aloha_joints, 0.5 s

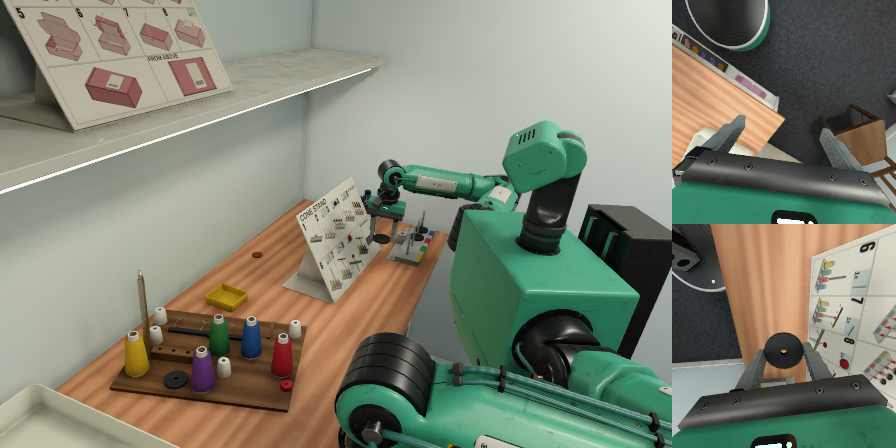R joints 98 125 -90 131 -89 98 -64, 229 -568 195, 1 0 -100, 94 -34 1, 54. L joints 2 116 11 108 119 -94 21, 432 488 385, 0 0 -100, 0 100 0, 110. Torso joints 579. Base. Camera 516 779 881, -9 -90 -43, -99 6 8
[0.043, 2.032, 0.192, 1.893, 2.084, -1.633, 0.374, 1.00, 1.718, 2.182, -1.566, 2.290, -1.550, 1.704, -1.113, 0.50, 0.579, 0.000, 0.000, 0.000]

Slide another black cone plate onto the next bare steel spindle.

[0.041, 2.038, 0.198, 1.887, 2.090, -1.637, 0.372, 1.00, 1.629, 2.372, -1.496, 2.079, -1.548, 1.680, -1.515, 0.41, 0.576, 0.000, 0.000, 0.000]
